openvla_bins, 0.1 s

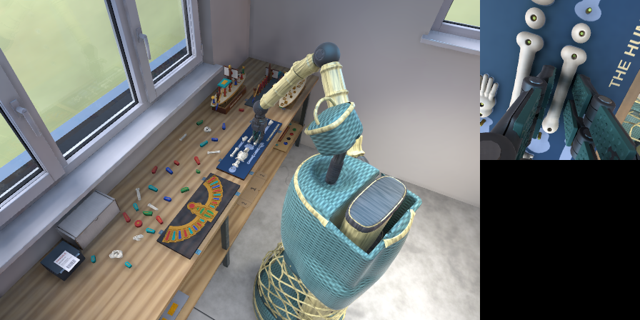R 111 -135 1931, -2 68 73, 88 36 -31, 22. Base. Camera 1348, 1 -68 -73

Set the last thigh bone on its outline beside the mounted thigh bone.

129 128 128 128 128 128 72 128 128 128
